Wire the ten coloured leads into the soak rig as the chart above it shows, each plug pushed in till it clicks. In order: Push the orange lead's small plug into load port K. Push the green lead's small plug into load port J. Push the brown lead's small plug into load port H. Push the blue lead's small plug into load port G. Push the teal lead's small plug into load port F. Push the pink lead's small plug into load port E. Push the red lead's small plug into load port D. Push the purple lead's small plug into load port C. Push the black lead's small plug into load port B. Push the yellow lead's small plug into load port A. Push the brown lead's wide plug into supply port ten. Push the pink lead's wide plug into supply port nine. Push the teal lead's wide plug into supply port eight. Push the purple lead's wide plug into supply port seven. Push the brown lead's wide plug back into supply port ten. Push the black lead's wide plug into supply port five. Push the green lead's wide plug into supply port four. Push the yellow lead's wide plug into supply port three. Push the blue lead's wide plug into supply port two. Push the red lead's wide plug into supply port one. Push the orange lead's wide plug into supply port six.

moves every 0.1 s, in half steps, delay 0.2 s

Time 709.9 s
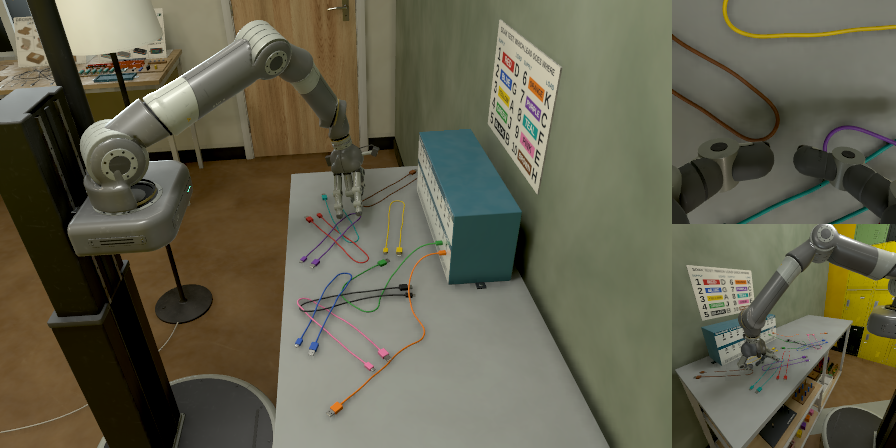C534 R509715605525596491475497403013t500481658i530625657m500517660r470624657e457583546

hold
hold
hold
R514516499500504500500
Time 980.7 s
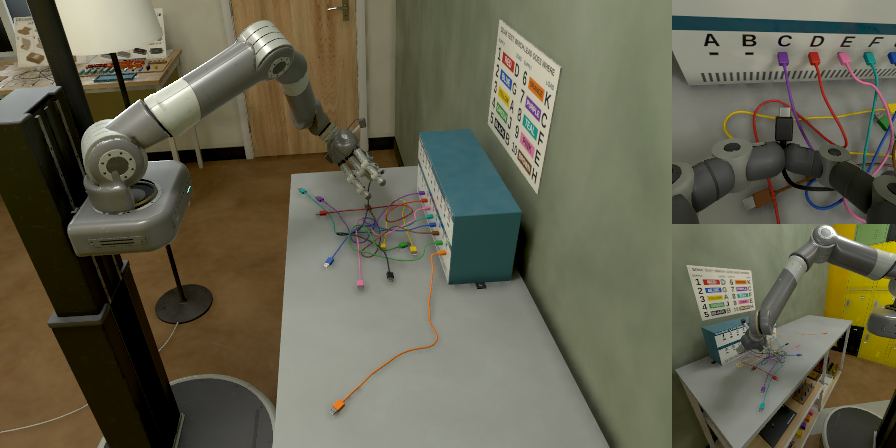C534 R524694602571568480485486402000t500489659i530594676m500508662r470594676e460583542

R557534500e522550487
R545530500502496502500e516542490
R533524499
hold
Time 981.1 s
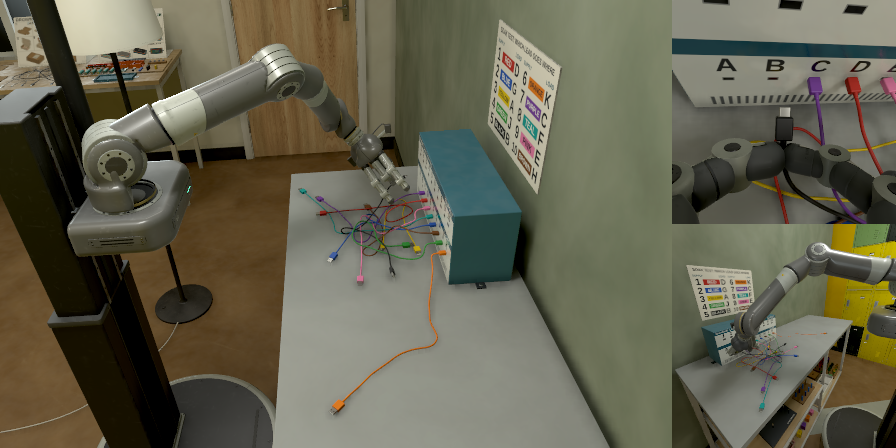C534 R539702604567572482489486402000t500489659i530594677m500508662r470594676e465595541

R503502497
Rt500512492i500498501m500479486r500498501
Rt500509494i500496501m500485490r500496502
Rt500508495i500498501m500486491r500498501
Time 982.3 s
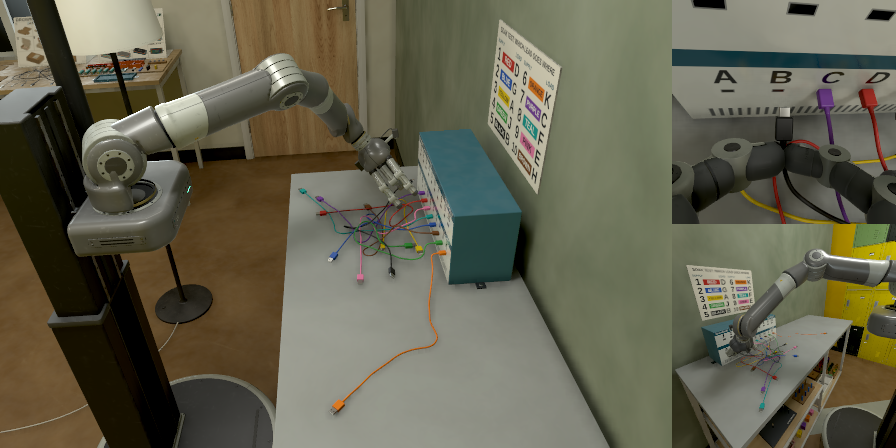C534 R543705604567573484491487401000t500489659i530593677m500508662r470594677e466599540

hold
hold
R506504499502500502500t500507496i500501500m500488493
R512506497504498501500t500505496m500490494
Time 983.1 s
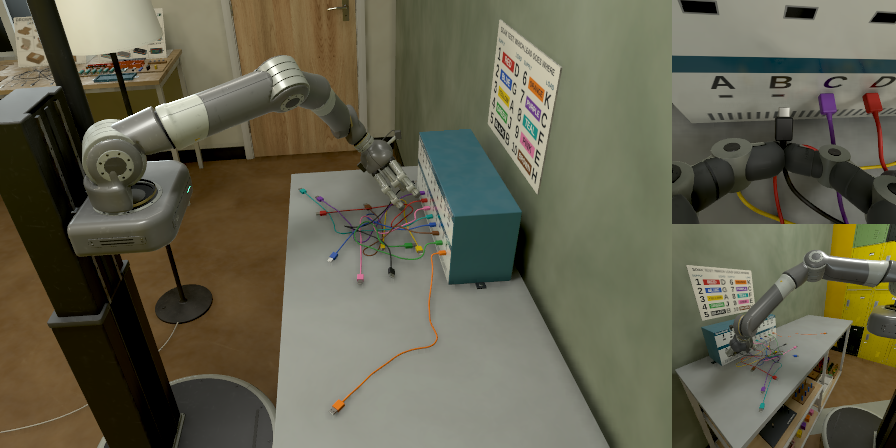C534 R546706604567573486491489401000t500489659i530595676m500508662r470595676e467600539

R509506496504498499500i500510495r500509495
R505504497i500508496r500507496
R502502500i500505497r500505497
hold
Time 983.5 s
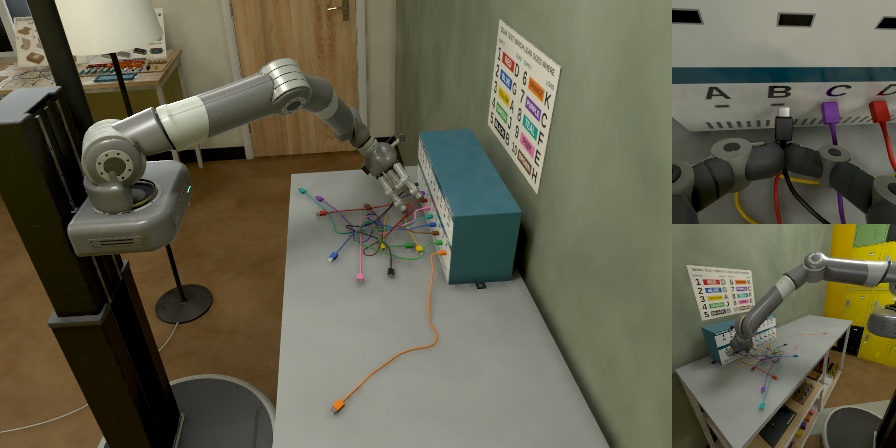C534 R548707603567573489492492401000t500488659i530604672m500508662r470604672e467600537

Rr500502498
Ri500501499
Ri500501499r500502499
hold
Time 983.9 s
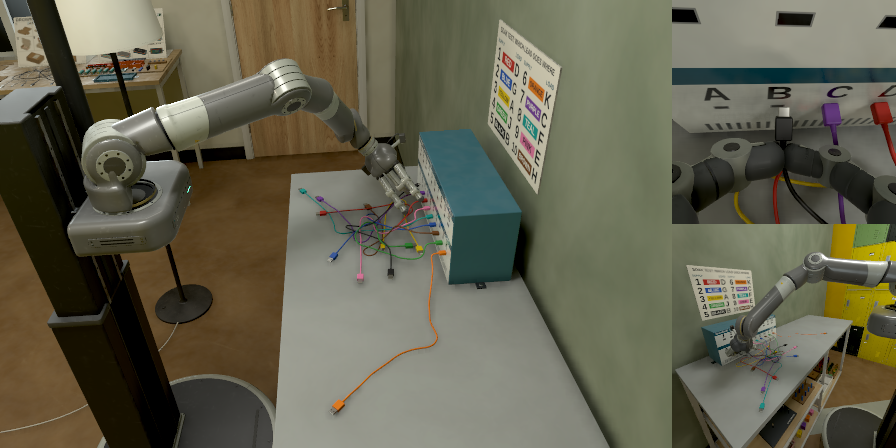C534 R548708604567573489493492401000t500488659i530609669m500508662r470608669e468601537

R502502500
R504506501
R505508503
R503508503
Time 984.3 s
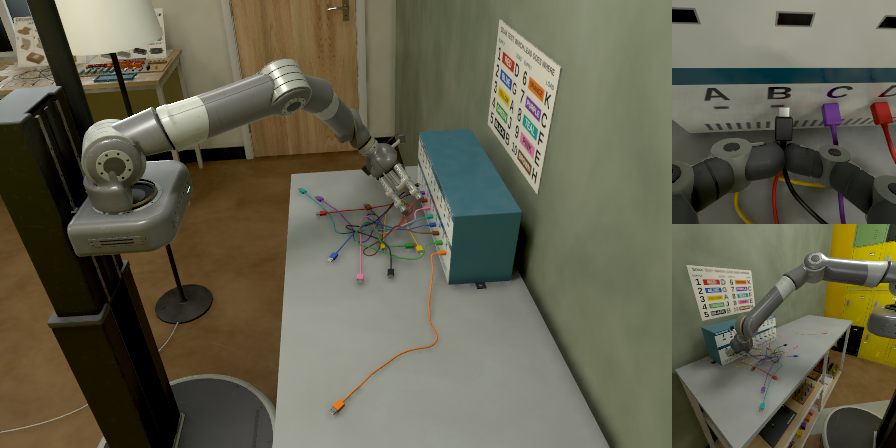C534 R548708604567573489493492401000t500488659i530610668m500508662r470611668e468601537

R504508501
R504508501
R505508503
R505508503
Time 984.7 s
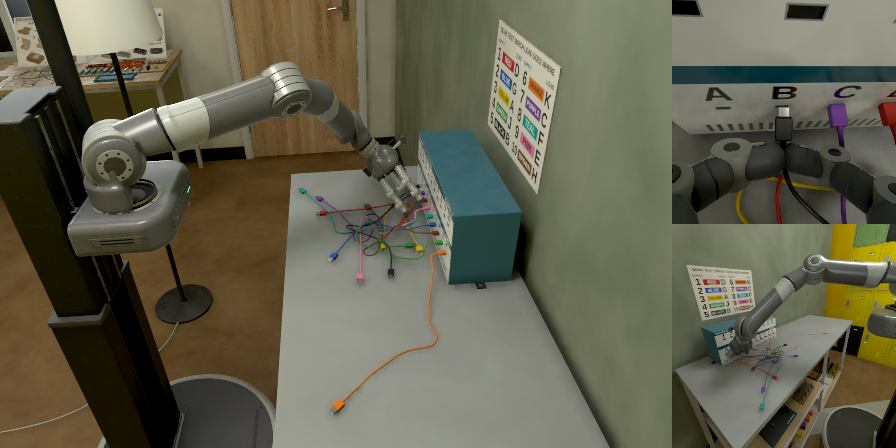C534 R549709604567573489493492401000t500488659i530610668m500508662r470611668e468603538

R504504501
R504498499
R506496499
R506496499502500498500
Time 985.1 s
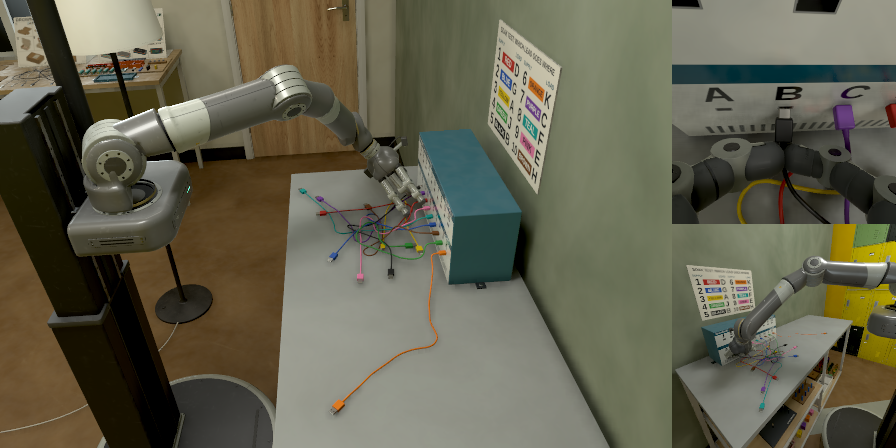C534 R550711605567573489492492401000t500488659i530610668m500508662r470611668e467605539

R505496497501496487500
R503494497501494475500
R502492498502494469500
R503490497503492467500
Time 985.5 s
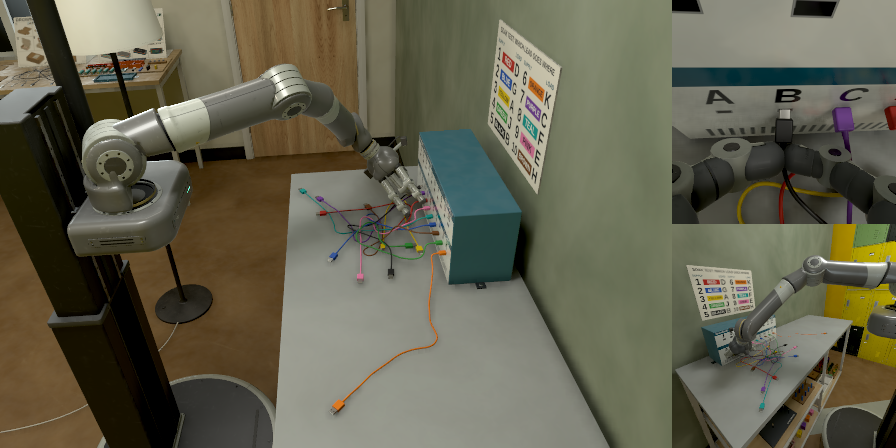C534 R550711605570571490493493400000t500488659i530610668m500508662r470611668e467604539

R505490495501492467500e494504511
R507486494501492467500e498512509
R509486496501492467500
R511484496502494469500
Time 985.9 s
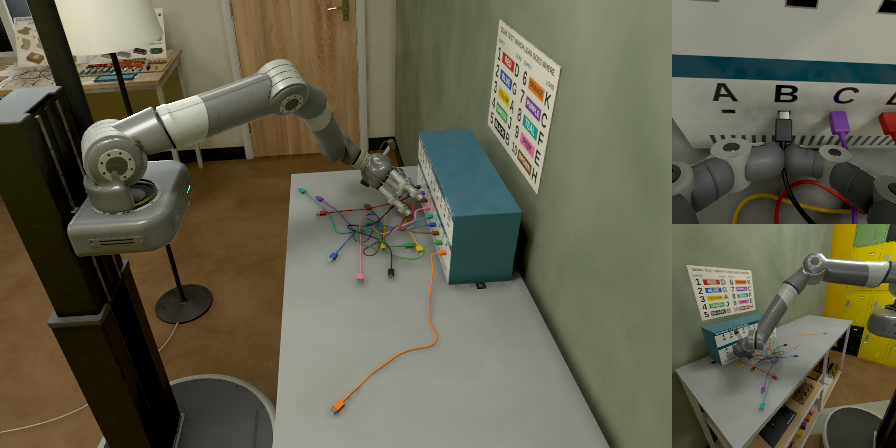C534 R550709604585553495497495400000t500488659i530610668m500508662r470611668e465603543

R510490498502496479500
hold
hold
hold
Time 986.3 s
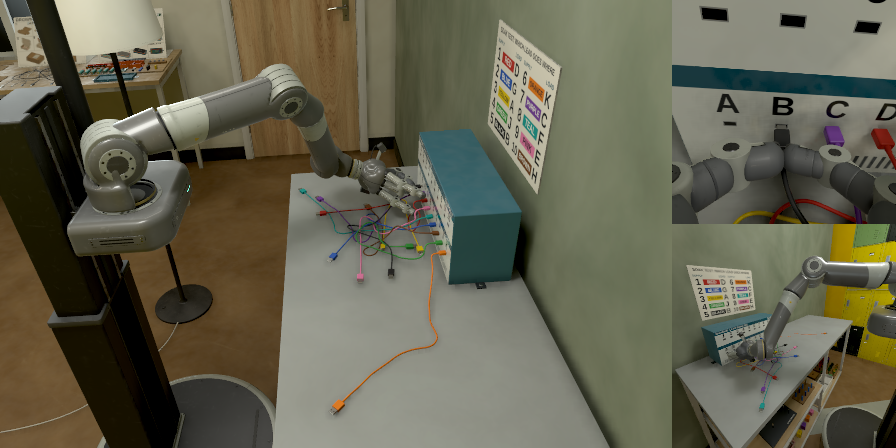C534 R551707604594535499501496400000t500488659i530610668m500508661r470611668e465606545

R510496500
R514496499
R516496497
R518496496
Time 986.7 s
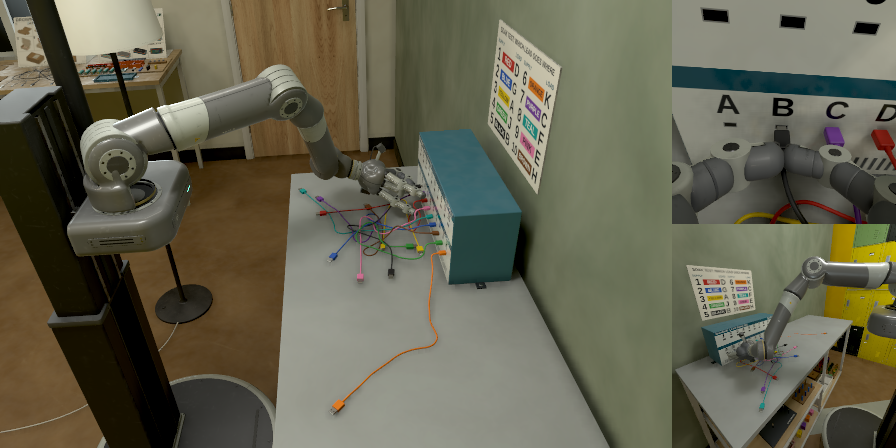C534 R551707604594534499501496400000t500488658i530610668m500508661r470611668e465607545

R520496498
R522496497
R523496495
R523496495
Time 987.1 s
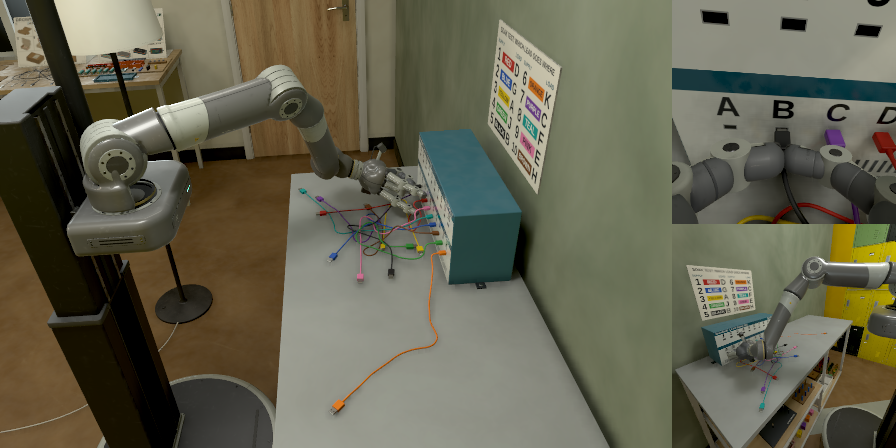C534 R551706604594534500501496400000t500488658i530610668m500509661r470611668e465607545

hold
hold
hold
hold
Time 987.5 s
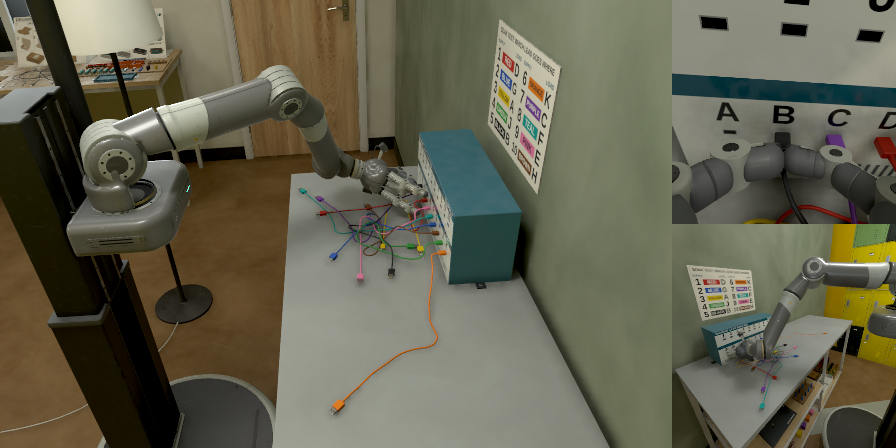C534 R552706604594534500501496400000t500488658i530610668m500509660r470611668e465607545

R513498495
R509498496r500499500
R503498497t500501500i500504497m500497499r500503498
R500498498t500497500i500510493m500504500r500509493
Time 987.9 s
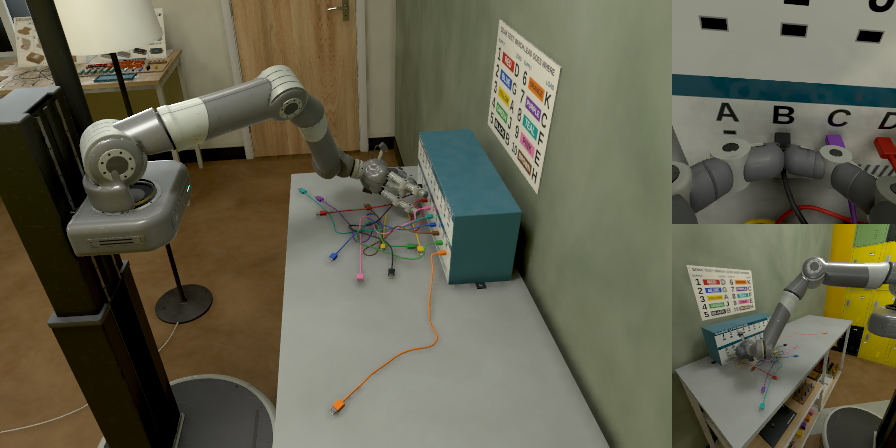C534 R552706604594534500501496400000t500488658i530610668m500509660r470611668e465607545

R498500498t500493500i500514490m500508500r500512490
R493500497500500502500t500493500i500510492m500509500r500511491
R479500496500500510500t500495500i500506495m500508500r500508493
R467498497498500521500i500502498m500506500r500503497
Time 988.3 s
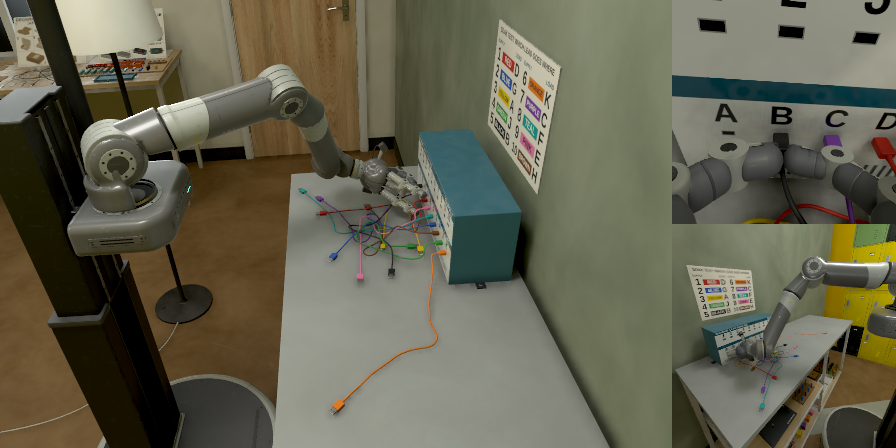C534 R552706604594534499501496400002t500486658i530619662m500511660r470619662e465606545

R461494498498500529500m500504500r500499500
R461492498499502535500m500500501r500499501
R465490499500502537500m500498500
R471482500500500537500
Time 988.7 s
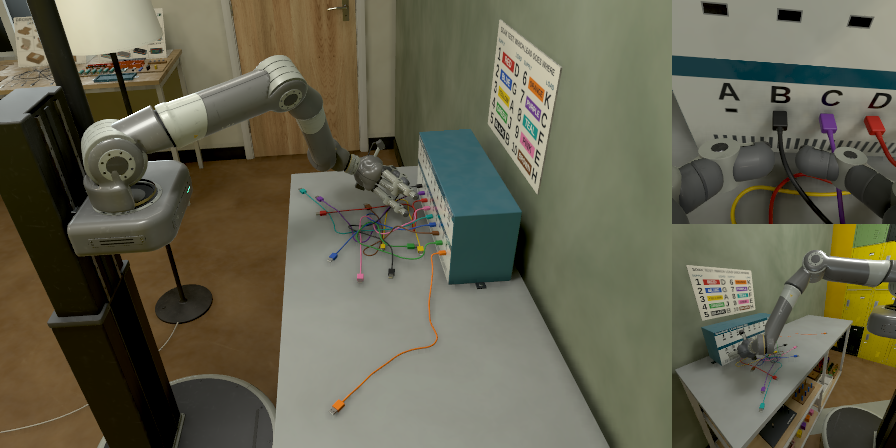C534 R546706603589546499501496400014t500481658i530624657m500519660r470625656e465599542

R475466499500498537500
R477446499500496537500e503446446
R476424501501490533500e501440436
R477412505504482528500
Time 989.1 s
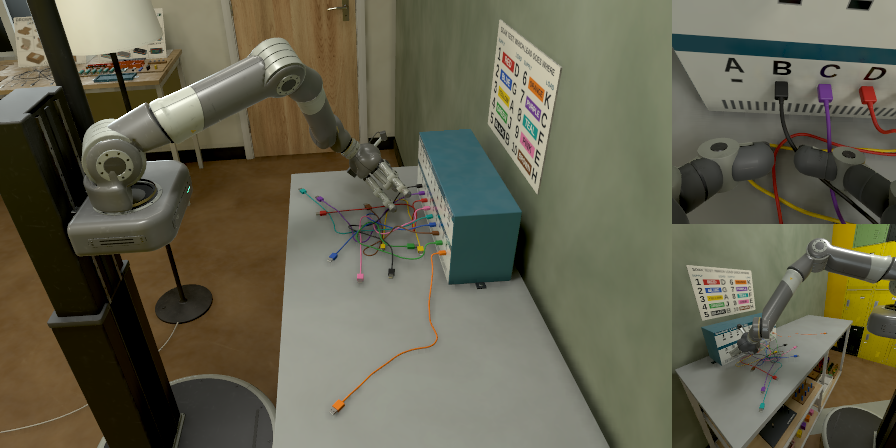C534 R538702603573568499502496400013t500481658i530624657m500517660r470625657e465588535

R476416511505474522500
R476432513503468516500
R477448515504466511500
R477458517504464509500
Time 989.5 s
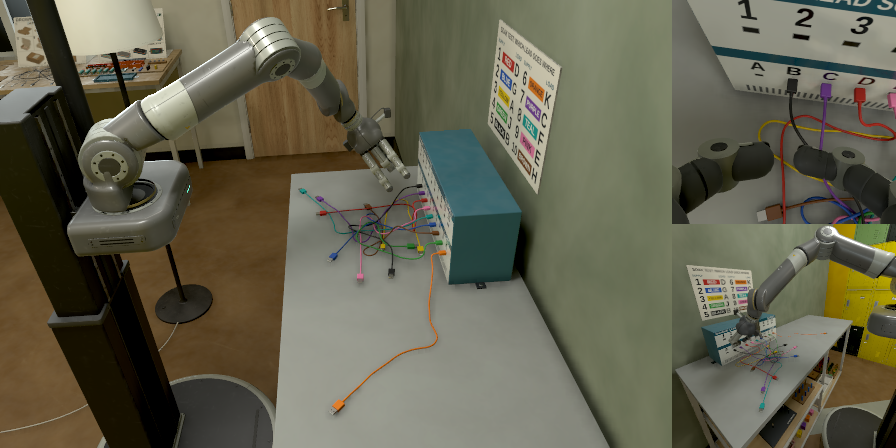C534 R532685604558581508516499401013t500481658i530624657m500517660r470625657e464574521

R479468515504464509500
R479476515504466509500
R479486515504466509500
R481494516504464509500e522536452
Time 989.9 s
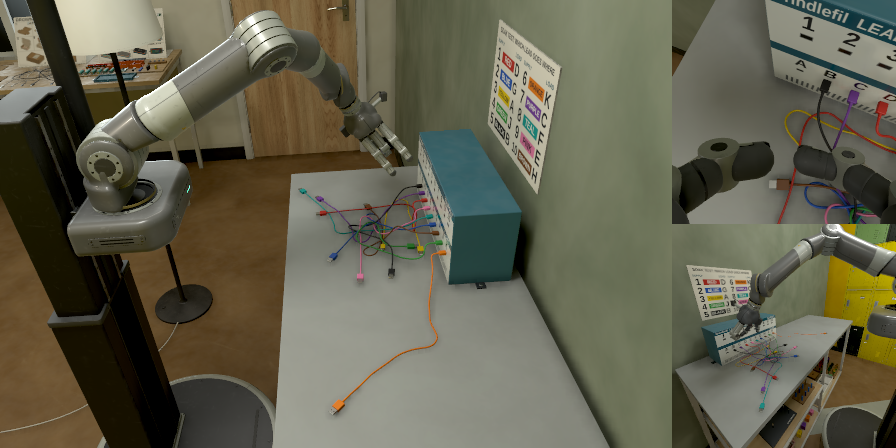C534 R527675608547585524541503409013t500481658i530625657m500517660r470625657e464570510

R483502514504464509500e525548456
R483508514502466510500e525552464
R481512516502466510500
R481518516502466510500
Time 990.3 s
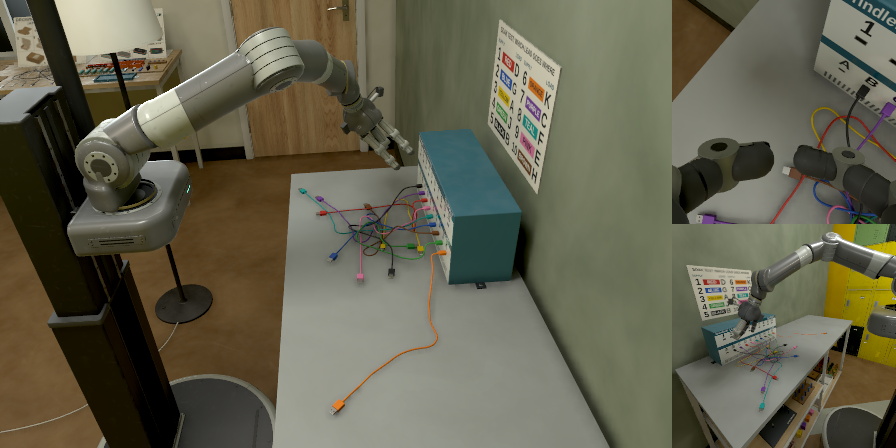C534 R522674612533587537564508423013t500481658i530625657m500517660r470625657e468576500

R481530514500466510500
R481538516500466510500
R479550519500466508500
R479560519498466509500
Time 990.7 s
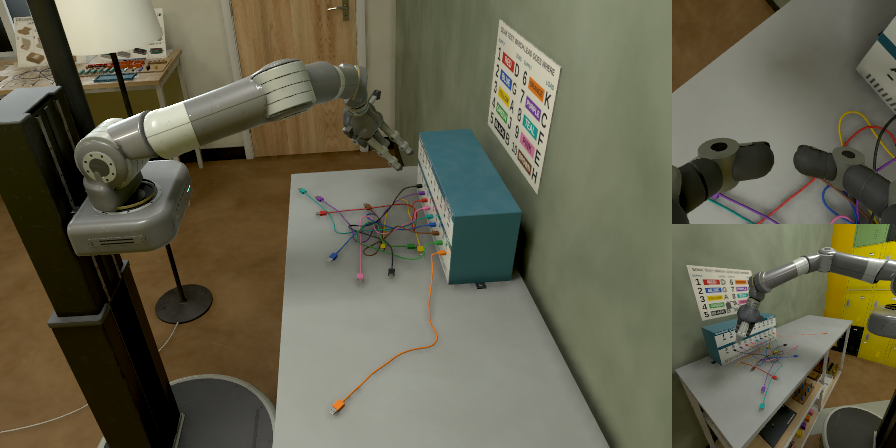C534 R517678616516589544581514443013t500481658i530625657m500517660r470625657e473590496

R481570516498468509500
R483576514497470507500
R486574511499476504500
R491564508499484504500
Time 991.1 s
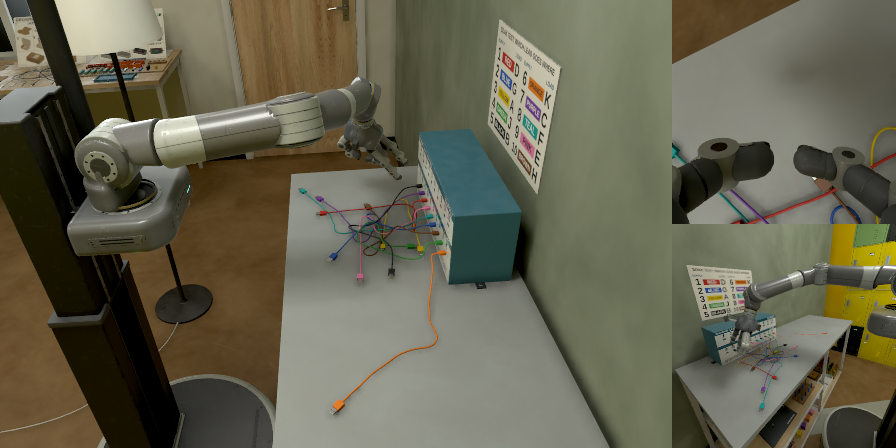C534 R513691620498590544592519465013t500481658i530625657m500517660r470625657e477607500

R497554503498490502500
R500542500498492500500
R500522498
R500506500
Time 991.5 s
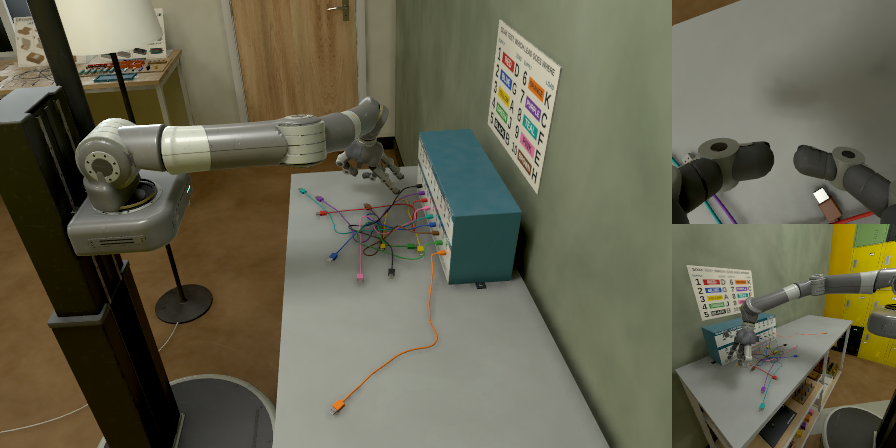C534 R510706622489590542595522478013t500481658i530625657m500517660r470625657e477620506

hold
hold
R509512504
R516524509
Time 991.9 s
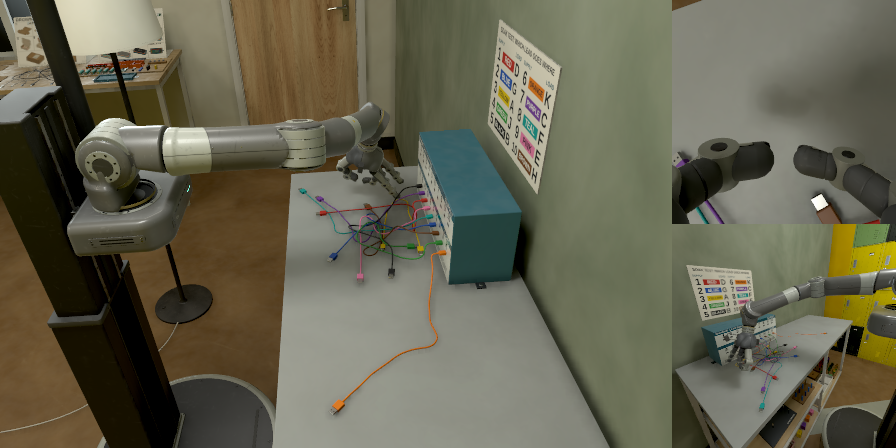C534 R510709621488590542595522480013t500481658i530625657m500517660r470625657e477622507

R510526508
R503516503
R500510500
R500504502
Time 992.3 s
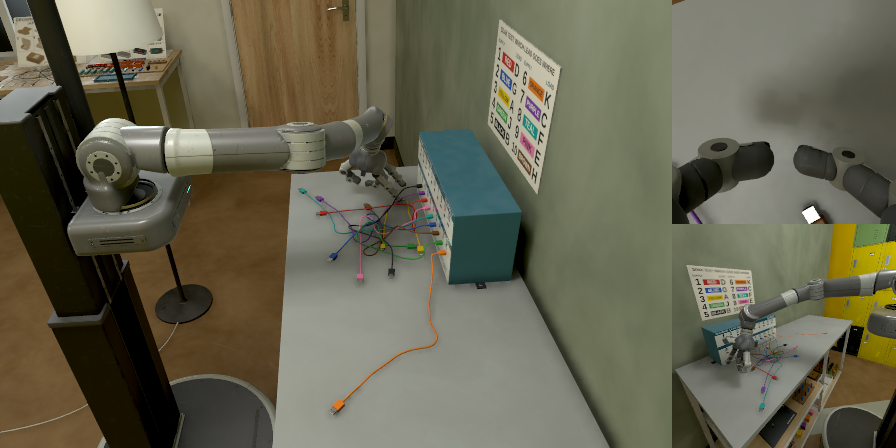C534 R512713623487590541595522480013t500481658i530625657m500517660r470625657e476625510

R499502513
R495500526
R490500537
R487500546
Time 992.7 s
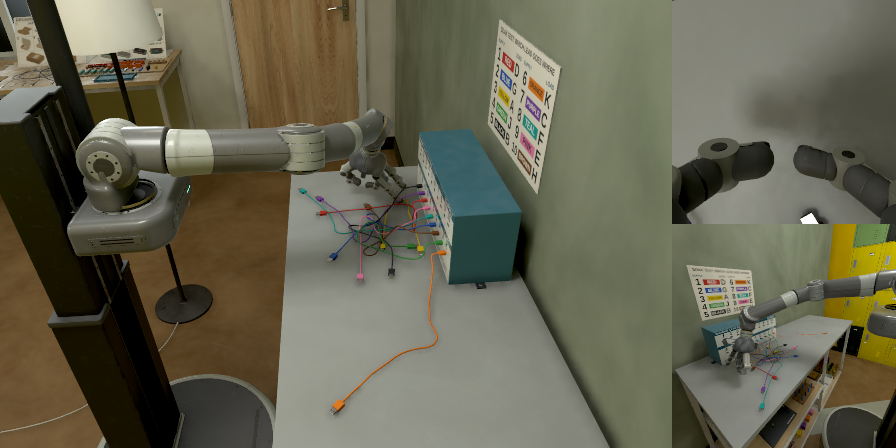C534 R512715624488590542595522480013t500481658i530625657m500517660r470625657e476626511

R486500548502498500500
R486500548502496500500r500499501
R485500546500496500500
R483502547500496500500
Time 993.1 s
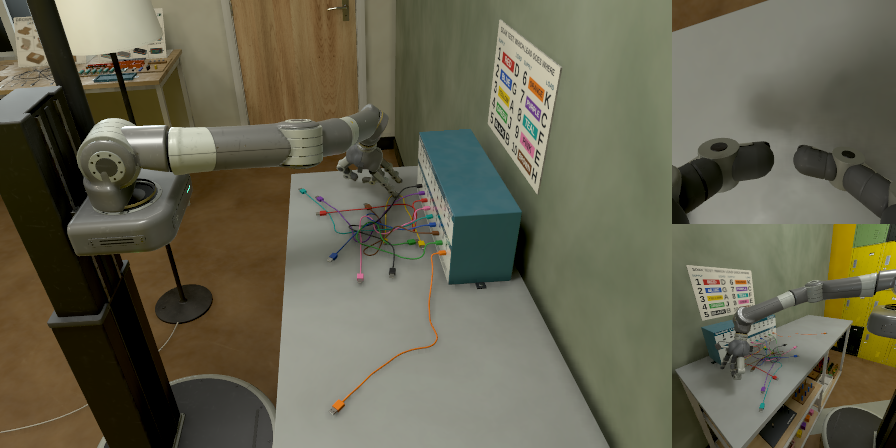C534 R510715633488590542596522481013t500481658i530625657m500517660r470625656e475627520

R483502547500496500500
R483500545502496500500
R481500545502494500500r500498502
R479500545500492500500
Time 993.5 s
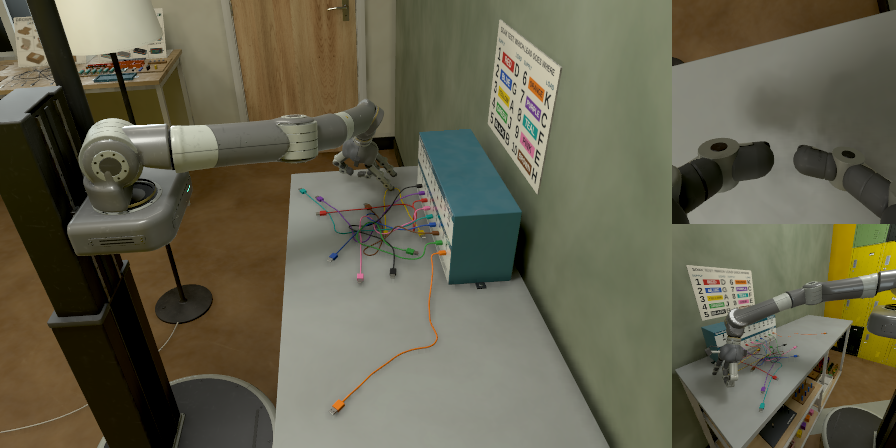C534 R506715644486590541596522484013t500481658i530625657m500517660r470626656e471628531

R477500546500492500500r500497502
R477500544502492500500r500498502
R476500542502492500500r500498502
R478500542500492500500
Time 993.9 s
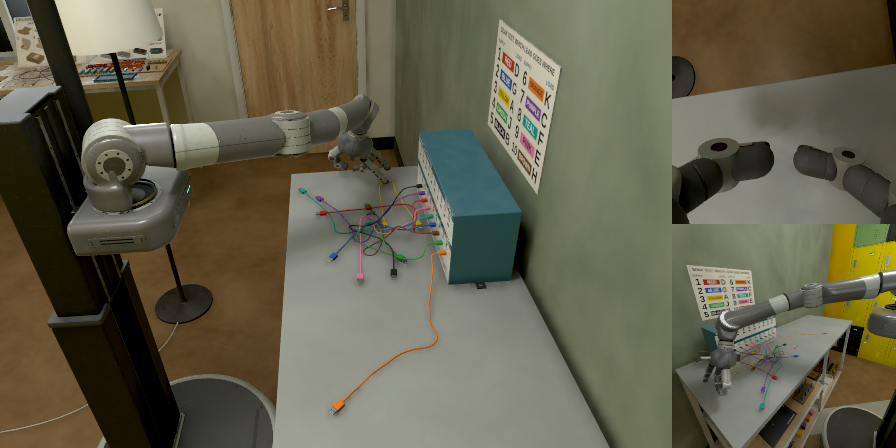C534 R502715654484590540597522489013t500481658i530625657m500517660r470625657e466630542

R477500538500492500500r500499501
R480500531500492500500r500497502
R489500517
Rr500499500
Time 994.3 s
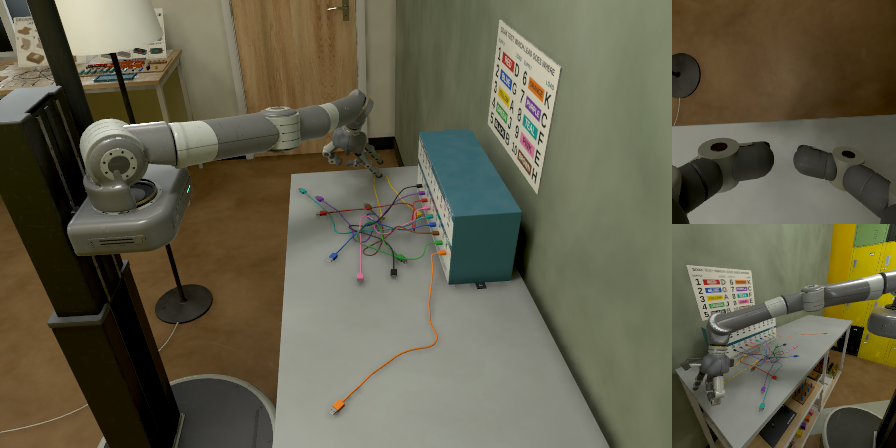C534 R497715663482590539597522495013t500481658i530625657m500517660r470625657e459632553

hold
R502500500502500502500
R500500500
Rr500501500
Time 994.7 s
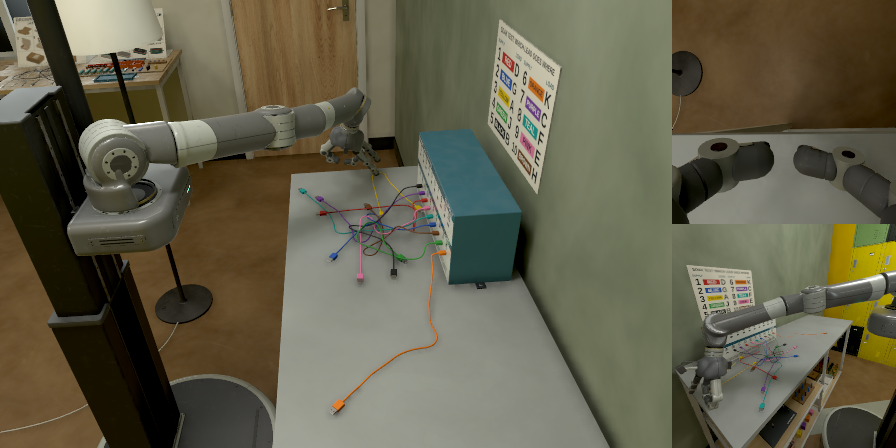C534 R495715665481590539598522497013t500481658i530625657m500517660r470623657e456633557

R496500499r500501500
R482500500500498500500r500499501
R466500503500496500500
R454500504500494502500r500499501
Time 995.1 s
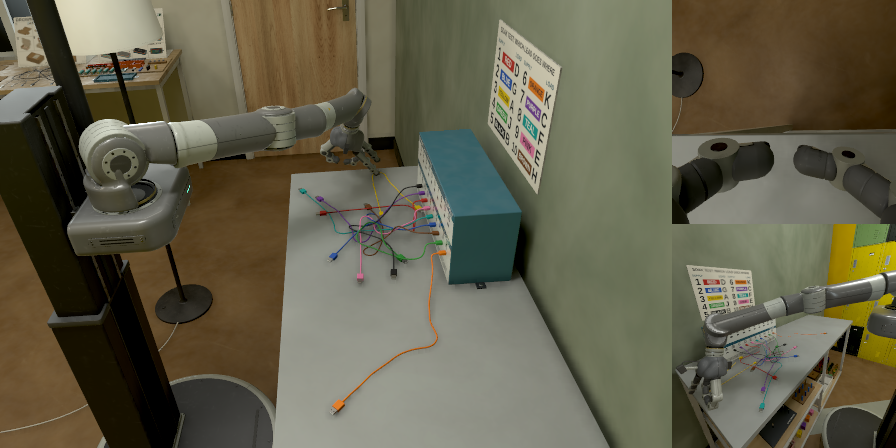C534 R495715665481590539598522497013t500481658i530625657m500517660r470625656e457633556

R449500501500492502500r500499501
R447500499500492502500
R448500497500492500500
R446500497500492502500r500498502
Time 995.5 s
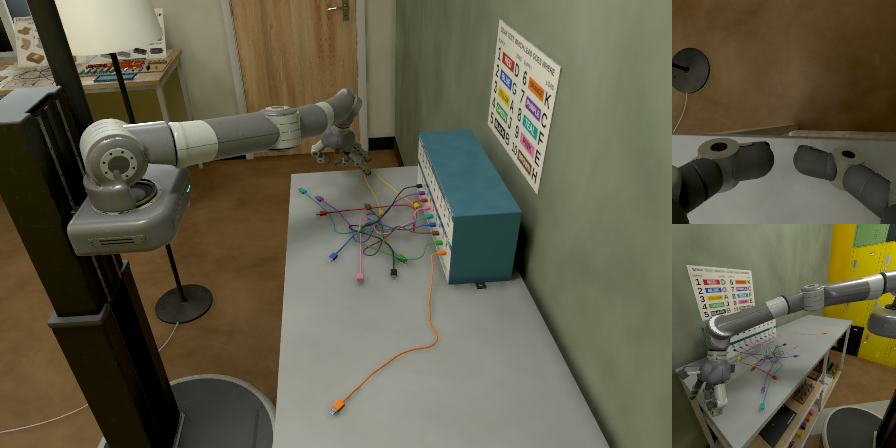C534 R486715666479590538598522501013t500481658i530625657m500517660r470626656e461631551

R446500497500494502500r500498502
R446500495500494502500
R446500495500492502500r500499500
R448500495498492502500
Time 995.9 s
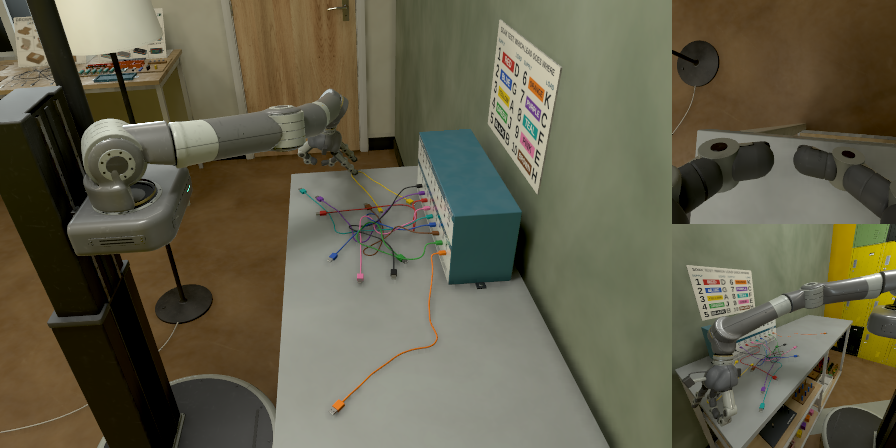C534 R474715665478590537598521506013t500481658i530625657m500517660r470626656e464629547

R446502495498494502500r500499501
R445502493500494502500r500501499
R445502493500494502500
R447500493501494504500
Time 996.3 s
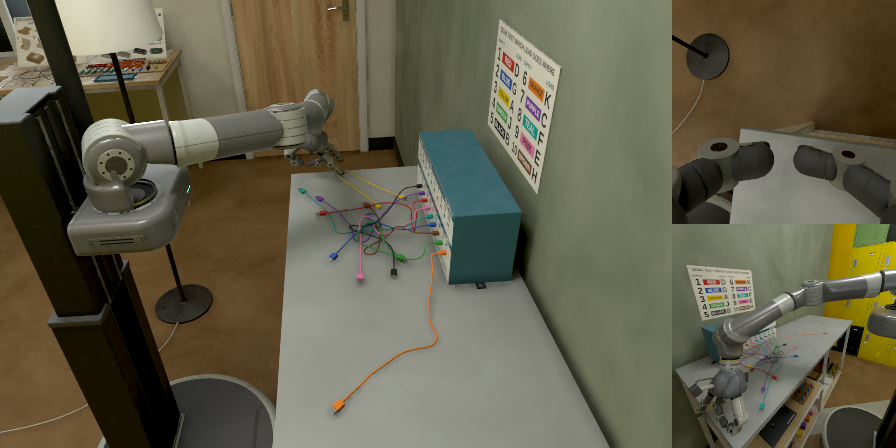C534 R462715664476590536597521511013t500481658i530625657m500517660r470624658e465627545

R447502493501492504500r500499501
R447502491500492502500r500501499
R445502491498494502500r500501498
R447502493498494502500r500499500
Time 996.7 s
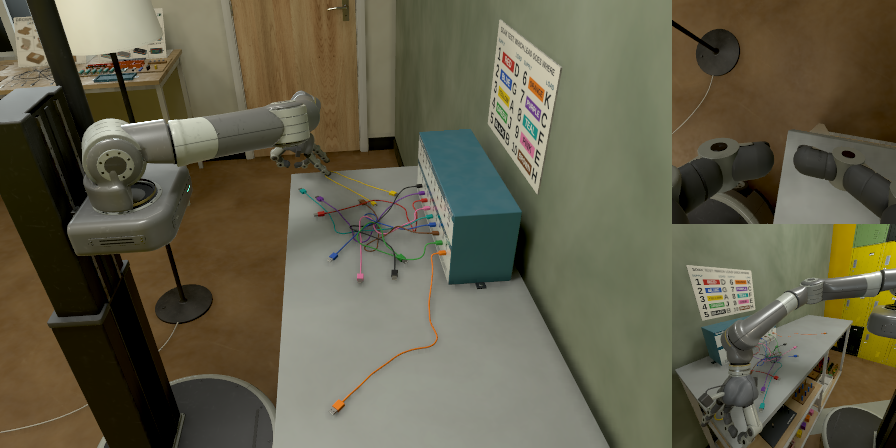C534 R451715663475590535596521516013t500481658i530625657m500517660r470624657e466625543

R450500494501494504500
R458500493501494504500r500500499
R468502493r500501498
Rr500501498
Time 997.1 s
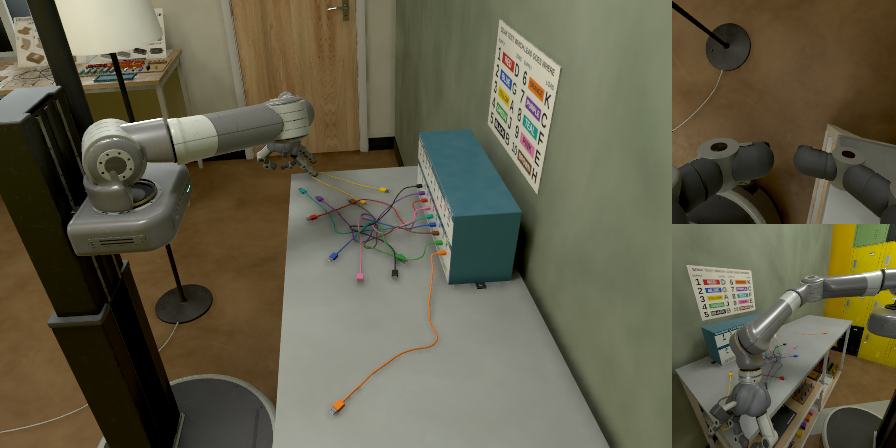C534 R439715661473590534596521520013t500481658i530625657m500517660r470624658e466622544

R496502499r500501497
Rr500503496
Rr500504495
R502498500r500505494
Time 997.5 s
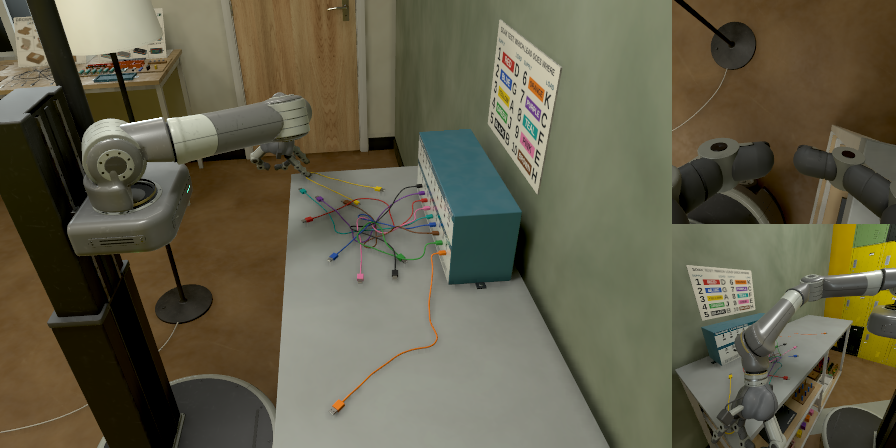C534 R435715660473590533595521522013t500481658i530625657m500517660r470623658e466621544

R507484494r500506493
R515468486500504500500r500508490
R530458477500512498500r500505495
R544456468498518498500r500503497e518458459
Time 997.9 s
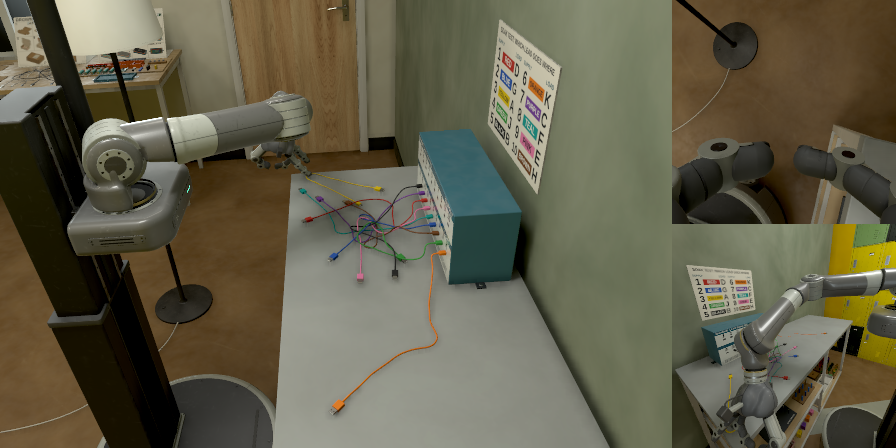C534 R436712659472590533595522521013t500481658i530625657m500517660r470624657e466621543

R559460459497526497500r500501499e519452453
R568466453496532493500r500501499e515442454
R569474452496534493500r500501499
R568482453495534495500
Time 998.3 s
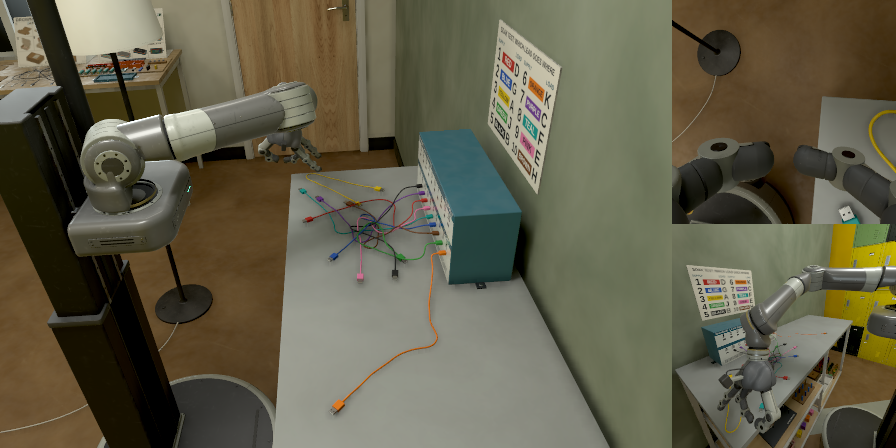C534 R447703651481591536598519505013t500481658i530625657m500517660r470625657e470611535

R568490453495536495500
R570494454494536493500
R568500453492534493500
R568506453492534493500
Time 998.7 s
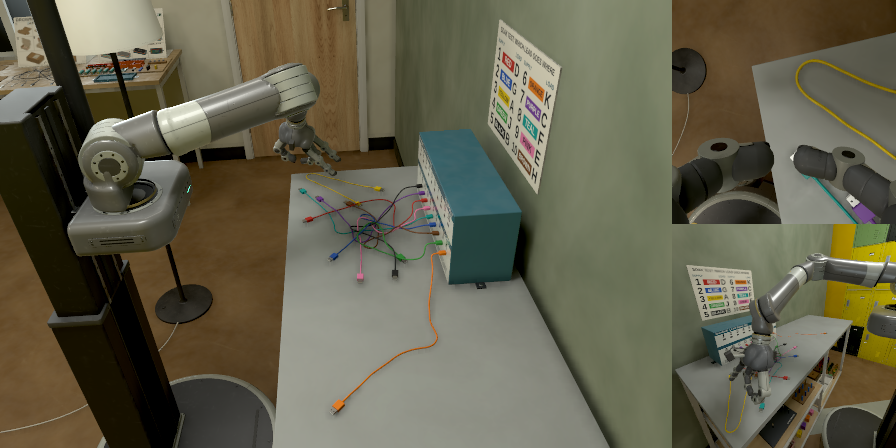C534 R462700641495593536596514477013t500481658i530625657m500517660r470624658e472598525

R568512455493536495500
R568514455493536495500e495480495
R568516455491534496500e495486497
R568518455491534496500e496488501
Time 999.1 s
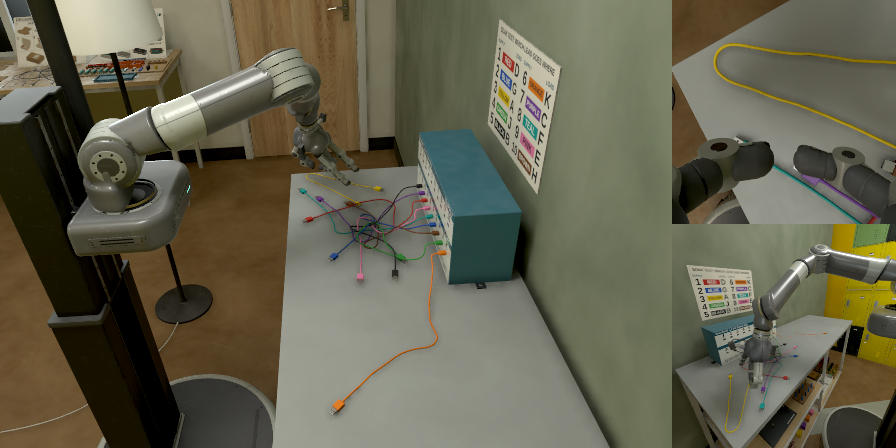C534 R478702630508595531587509451013t500481658i530625657m500517660r470624658e470590522

R568520455491536496500e497492505
R564522457493534495500
R559522461493530497500
R552518466493526497500
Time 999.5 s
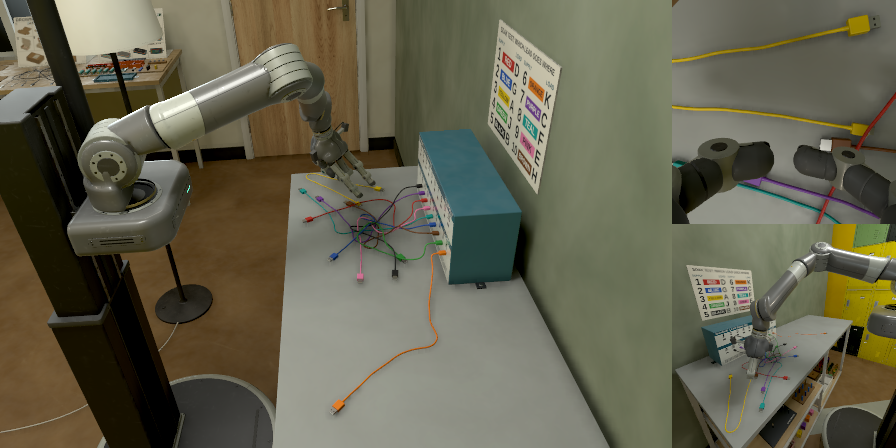C534 R493706620518596521570503429013t500481658i530625657m500517660r470624658e470588521

R541514473493522497500
R529510482496516499500
R514506491
hold
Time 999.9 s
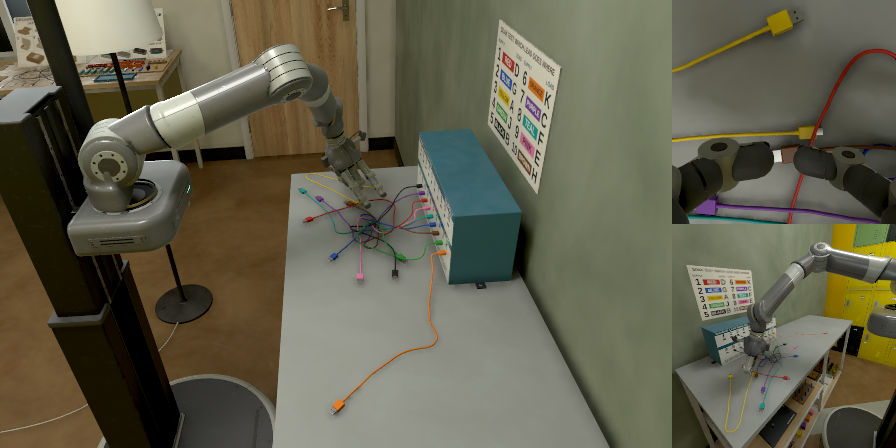C534 R504710613522597513555499417013t500481658i530625657m500517660r470624658e470589523

hold
hold
hold
R498476500500506500500
